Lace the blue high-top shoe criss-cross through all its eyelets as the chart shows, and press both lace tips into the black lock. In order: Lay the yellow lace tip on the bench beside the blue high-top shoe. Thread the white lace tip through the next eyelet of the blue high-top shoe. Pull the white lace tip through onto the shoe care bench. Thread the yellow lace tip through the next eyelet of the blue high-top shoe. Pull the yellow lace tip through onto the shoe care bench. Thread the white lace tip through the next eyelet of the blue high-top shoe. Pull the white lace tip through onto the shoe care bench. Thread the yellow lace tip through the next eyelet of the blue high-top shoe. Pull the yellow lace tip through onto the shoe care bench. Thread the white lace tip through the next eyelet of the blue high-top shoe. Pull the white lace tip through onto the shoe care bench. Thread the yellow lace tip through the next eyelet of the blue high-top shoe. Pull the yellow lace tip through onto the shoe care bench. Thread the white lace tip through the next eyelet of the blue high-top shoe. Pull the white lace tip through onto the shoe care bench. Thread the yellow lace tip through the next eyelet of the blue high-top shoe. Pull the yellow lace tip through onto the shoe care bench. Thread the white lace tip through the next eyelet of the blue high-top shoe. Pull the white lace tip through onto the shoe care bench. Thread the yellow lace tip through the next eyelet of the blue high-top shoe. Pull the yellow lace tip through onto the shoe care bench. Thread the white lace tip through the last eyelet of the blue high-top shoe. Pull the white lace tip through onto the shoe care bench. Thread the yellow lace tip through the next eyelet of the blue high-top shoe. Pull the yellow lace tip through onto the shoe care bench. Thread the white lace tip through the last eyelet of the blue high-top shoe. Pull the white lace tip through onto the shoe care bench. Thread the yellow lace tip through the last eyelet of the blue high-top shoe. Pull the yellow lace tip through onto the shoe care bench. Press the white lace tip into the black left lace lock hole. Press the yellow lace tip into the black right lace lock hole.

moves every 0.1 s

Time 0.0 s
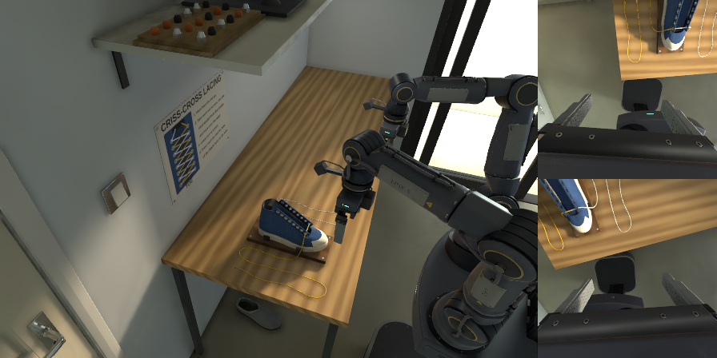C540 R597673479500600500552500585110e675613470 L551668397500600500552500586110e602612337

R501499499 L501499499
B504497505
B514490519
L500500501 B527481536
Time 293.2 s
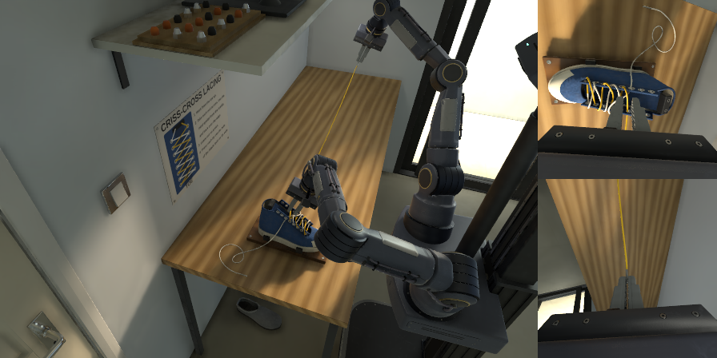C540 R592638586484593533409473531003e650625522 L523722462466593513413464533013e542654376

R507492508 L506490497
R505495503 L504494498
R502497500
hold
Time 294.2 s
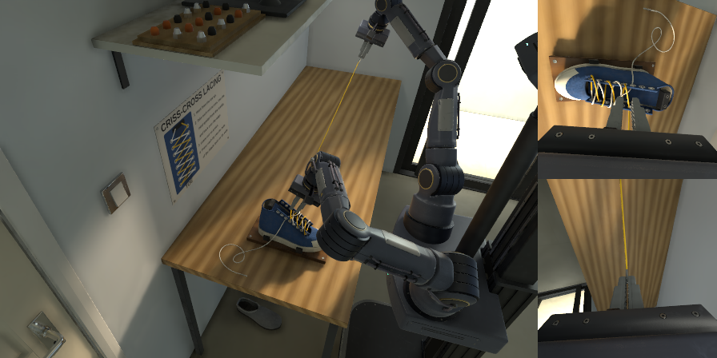C540 R594635590484593533409473531003e647626524 L525719461466593513413464534013e543652376

hold
hold
R500502495500502500500 L500498496499502499500
R499505491499504500500 L500498493499505499500
R498511485498507500500 L499496489498509498500
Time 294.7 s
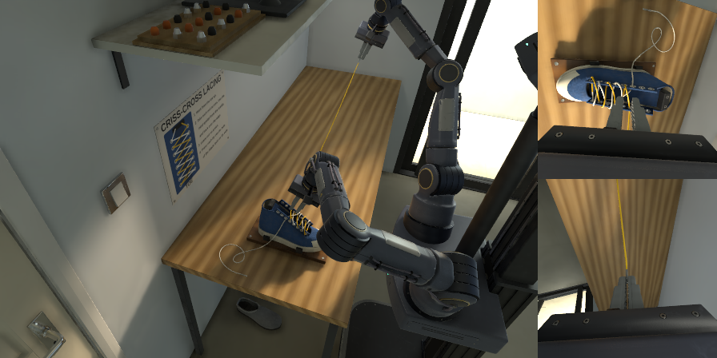C540 R594636589485593533409474533003e648626523 L525718460467594513413465536013e543652375

R497517479497509501500 L498495485497512497500e498504485
R496525472495513501500e516491486 L496493481495515496500e498506482
R494529466494516501500 L496494478494517495500
R493532463494518501500 L496493478494518495500
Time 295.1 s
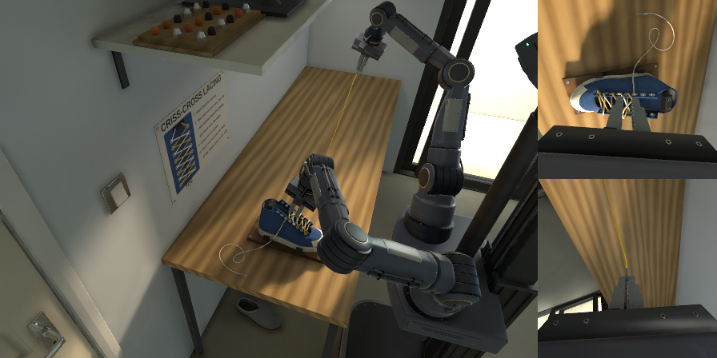C540 R591646578490595530417475550003e654622516 L523716453475596513422473556013e543653368

R493533461493519501500 L496493478495519495500
R493533462493519501500 L496493478495519495500
R492534462493518501500 L496493477494518495500e499506487
R492534462493518501500 L496493477494518495500
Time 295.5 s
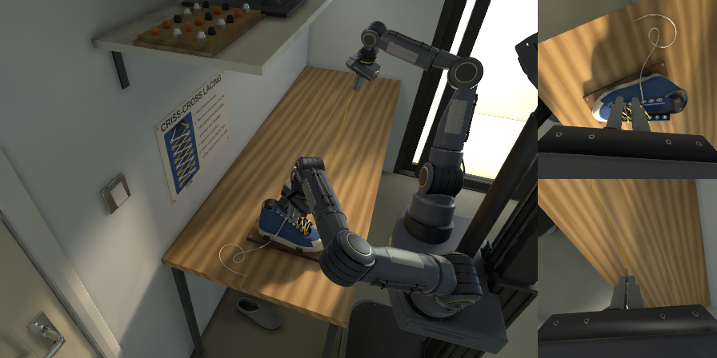C540 R588660563496597523434480572003e655617508 L521713444485598510438483576013e543654361

R493533462493518501500 L496493477494519495500
R493533462494519502500 L496492477494519495500
R492534461494519502500 L495493477494518495500
R492533462493519501500 L493496479495517495500e498507495
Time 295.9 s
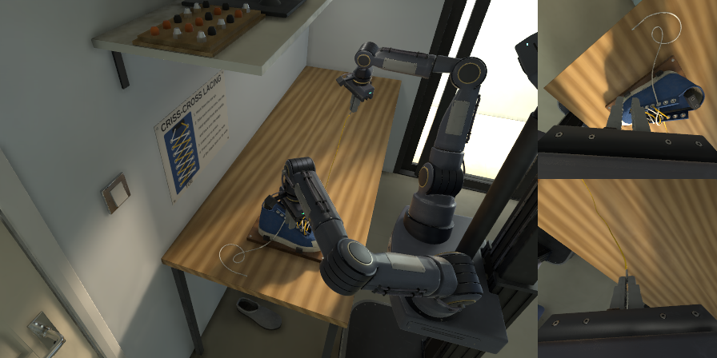C540 R584675548499599515456486589003e655615504 L519711435495600505459493591013e543655357

R491534462493519501500 L490500482495518496517e496510497
R492533464493518501500 L482509486496517497500
R492532463494518501500 L474519490497517498500
R493533465495518502500e497508515 L465529493499517499500
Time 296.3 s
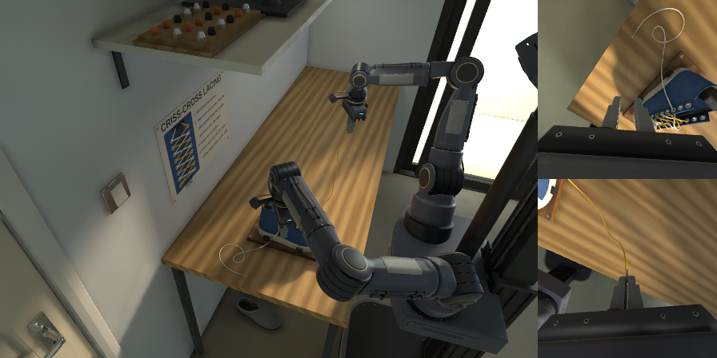C540 R580689533501600506481494598003e654617508 L511714429500600500482500598028e541661357

R494533468496518502500e496508515 L461534497500517500500
R496534473498519501500 L458538498500517501500
R497533477500519501500 L457538499500517501500
R500533481502519501500 L456538499500517501500e490531521
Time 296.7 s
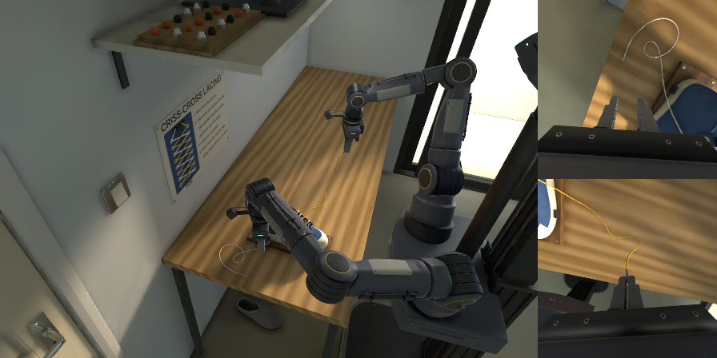C540 R578703522501600503507497600003e652620514 L495729429501600500506500600030e536671363

R502534484504520500500 L457538498500517501500e490533525
R502533487505519500500 L461535498500516501500
R502532487505519500500 L466530499500513501500
R503533486505519500500 L475521500500510501500
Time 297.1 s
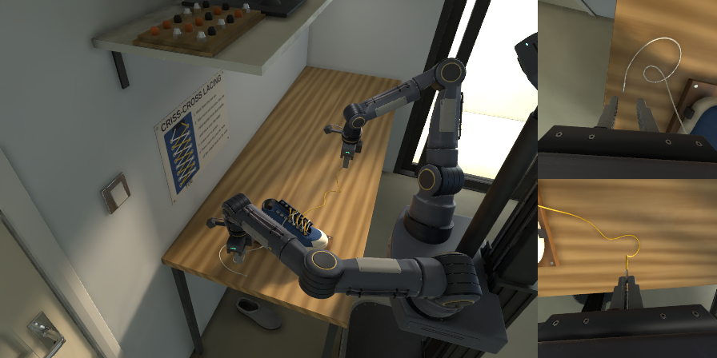C540 R578717516503600509533491594003e646623519 L478744428501600500528500596030e534683373

R503534484505518500500 L484513500500506501500
R503535480505518500500 L492505499
R503536476506517501500e464518515 L498501500500501501500
R503536473506515501500 L500499499
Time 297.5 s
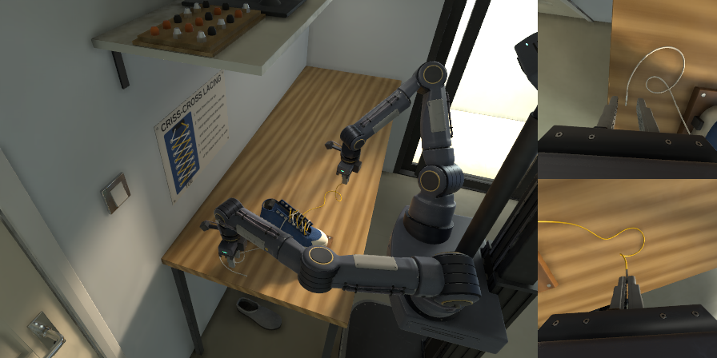C540 R579731508506599516555484582003e634629525 L474747428501600499534500594030e533686378

R504537469506514501500
R504537468506513501500
R504535467506513501500
R505532465505511501500e446528493
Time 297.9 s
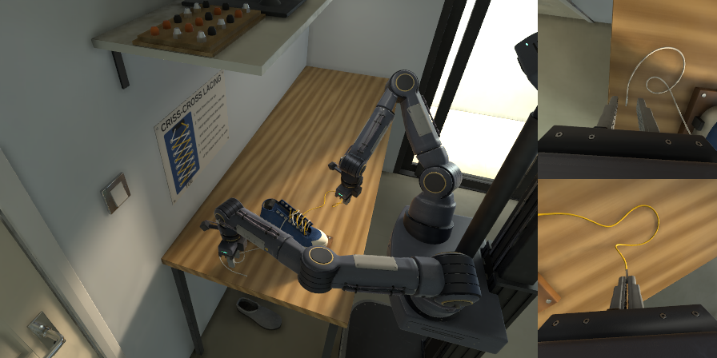C540 R580745497508597522568478570003e613638526 L474747428500600499534501594030e533686377

R505527464504509501500e450528488
R506521465503506501500e456524484
R506516466502504501500
R505510470
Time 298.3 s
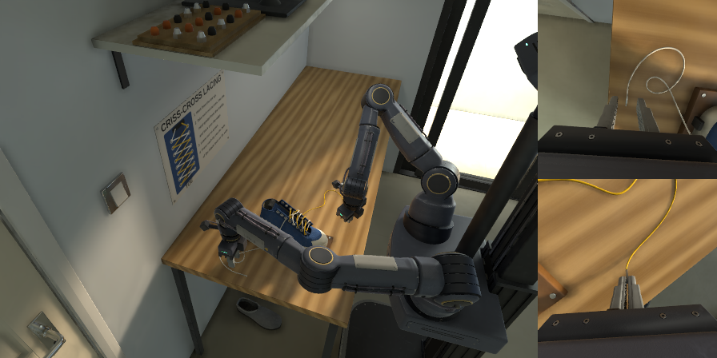C540 R582756482510596527576475560003e595647520 L474747428500600499534501594030e533685377

R504506476
R503503484
R503502490499500500527
R502501495
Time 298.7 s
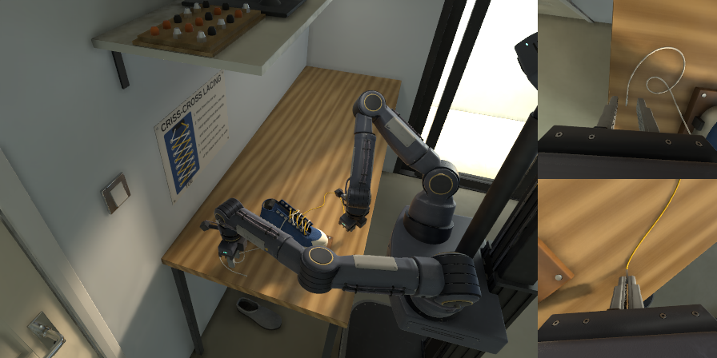C540 R583759474510596527576475560003e589650515 L474747428500600499534501594030e533685377

R501500498
hold
hold
hold
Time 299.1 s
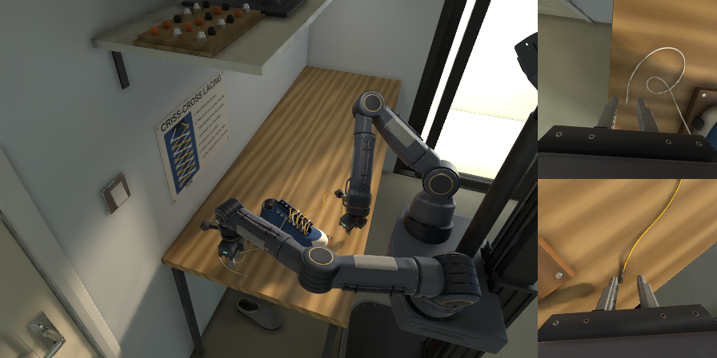C540 R583759474510596526576476560030e588650515 L474747428500600499534501594030e533685377

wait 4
R501500501
hold
hold
hold
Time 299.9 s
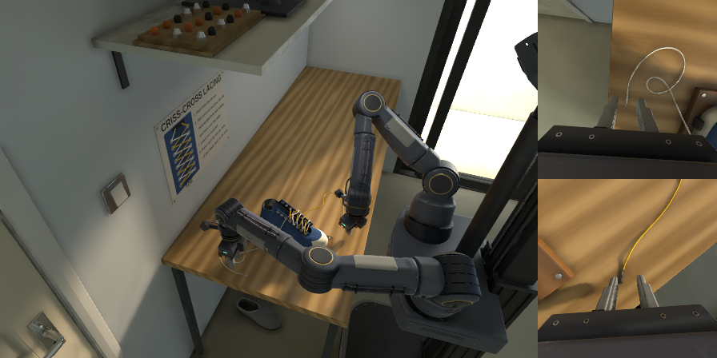C540 R583759474510596526576476560030e589650515 L474747428500600499534501594030e533685377

R501497500 L503503500500500500494
R501493500 L504509499
R501487500 L506517498501501500500
R501481500 L507523498501502501494
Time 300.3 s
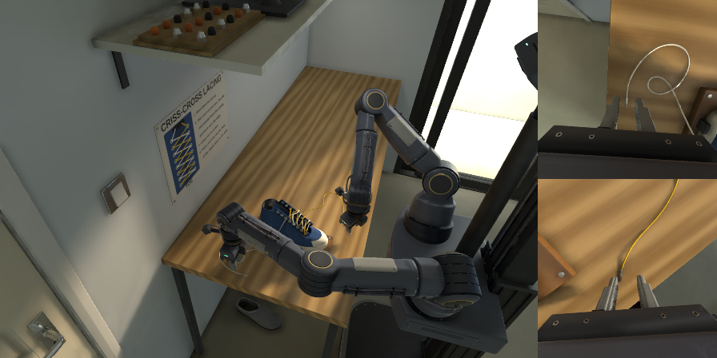C540 R583755474510596526576476560030e590648516 L475752428500600500534500594021e533687376

R501476500e515486502 L508526498500502501494
R501473500e517485503 L508525499500501500500
R500474500e516486502 L506520499
R500478500e514487501 L503514499
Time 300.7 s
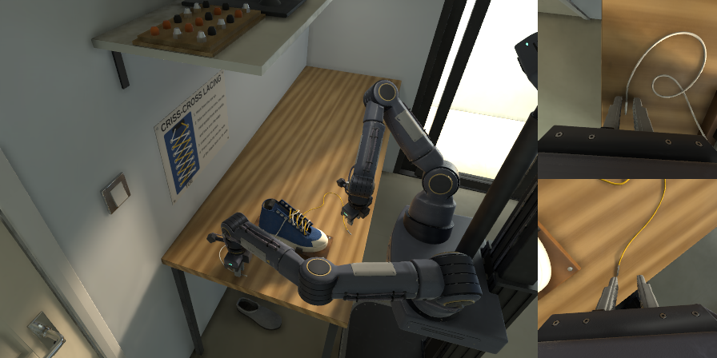C540 R583745474510596526576476560030e597641517 L478762427500600500536500593018e533691373

R501484500e510492500 L501508499
R501489500 L501505500
hold
hold
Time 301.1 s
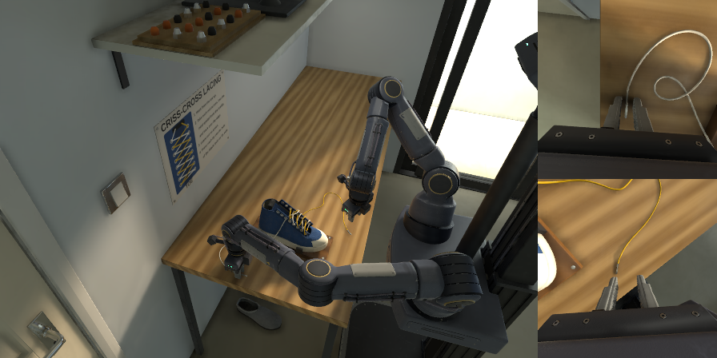C540 R583741474510596526576476560030e601638517 L478764427500600500536500593018e533693373

hold
L501499500500500500494
hold
hold
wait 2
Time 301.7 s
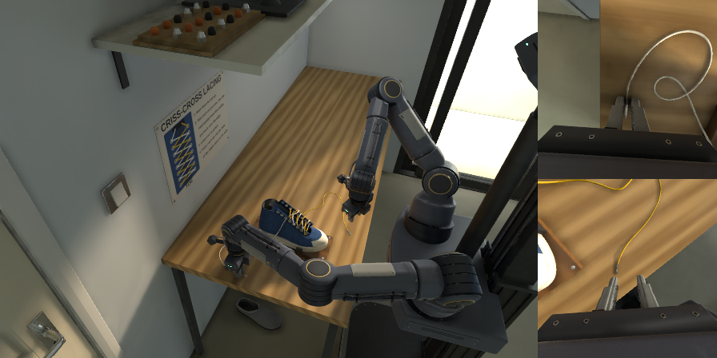C540 R583741474510596526576476560030e600638517 L478764427500600500536500593012e533693373

L501499500500500500496
hold
L501499500500500500497
hold
